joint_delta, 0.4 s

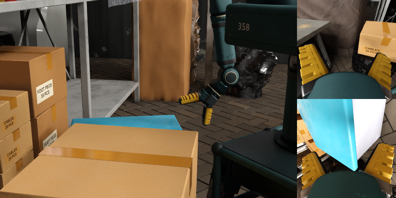R joints 114 84 -1 81 -83 -53 87, -31 -551 414, 61 -32 -73, -65 33 -69, 87. L joints 84 63 9 126 86 65 -39, 325 332 673, 91 -38 -15, -41 -89 -19, 87. Torso joints 6. Camera 888 541 886, -53 -80 -28, -83 55 0

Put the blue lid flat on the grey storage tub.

done
